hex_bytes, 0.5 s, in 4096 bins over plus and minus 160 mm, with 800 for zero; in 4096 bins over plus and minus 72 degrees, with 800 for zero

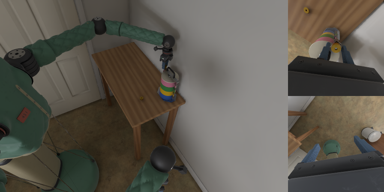R 76 803 205, 0 100 0, 6 0 -100, 110. L 176 875 1003, 0 100 0, 55 0 84, 37. Base. Camera 1129, 1 78 63, 100 -2 0

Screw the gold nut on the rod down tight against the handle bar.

8037FE8018008008000008047FD80C7F77FC7EECE8800800800
